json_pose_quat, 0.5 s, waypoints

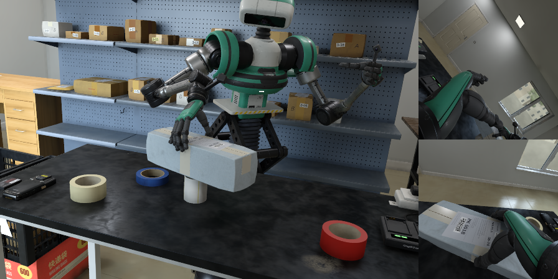R 456 -471 931, 39 18 -90, 40 -92 0, 96, tips 16 -8 123, 21 110 120, 4 110 123, -12 112 118, -29 117 93. L 505 70 1174, -9 -99 13, -99 8 -8, 96, tips 15 12 123, 21 -106 124, 4 -106 125, -13 -107 122, -28 -104 102. Camera 1390 -910 1244, -86 43 -28, 44 90 5
{"right": {"position": [0.456, -0.471, 0.931], "rotation": [0.047, -0.955, -0.200, -0.213], "gripper": 0.096, "thumb": [0.016, -0.008, 0.123], "index": [0.021, 0.110, 0.120], "middle": [0.004, 0.110, 0.123], "ring": [-0.012, 0.112, 0.118], "little": [-0.029, 0.117, 0.093]}, "left": {"position": [0.505, 0.070, 1.174], "rotation": [0.532, 0.426, -0.505, 0.529], "gripper": 0.096, "thumb": [0.015, 0.012, 0.123], "index": [0.021, -0.106, 0.124], "middle": [0.004, -0.106, 0.125], "ring": [-0.013, -0.107, 0.122], "little": [-0.028, -0.104, 0.102]}}

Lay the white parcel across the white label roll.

{"right": {"position": [0.459, -0.472, 0.924], "rotation": [0.047, -0.955, -0.200, -0.214], "gripper": 0.089, "thumb": [0.015, 0.021, 0.124], "index": [0.021, 0.093, 0.125], "middle": [0.004, 0.099, 0.124], "ring": [-0.013, 0.111, 0.119], "little": [-0.028, 0.117, 0.093]}}
